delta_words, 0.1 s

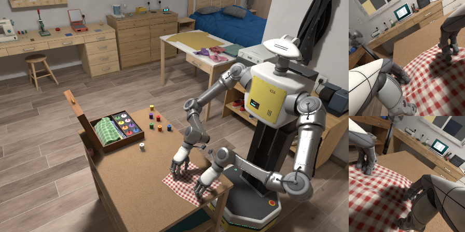R 68 1038 873, 6 99 -9, -72 -2 -69, 49, tips 13 16 134, 24 73 134, 6 89 135, -11 84 132. L 171 1038 763, -8 99 6, 72 2 69, 57, tips 12 -13 134, 25 -83 135, 7 -89 135, -11 -84 131. Base. Camera 1054, 1 59 81, 100 -2 0

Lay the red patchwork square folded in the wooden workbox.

R left 1 down 4 near 1 tipaway 0 close 42t503532493i499484496m500487498r500495500 L down 5 near 1 tipaway 0 close 47t503464492i499517497m500515498r500504500 B500500500
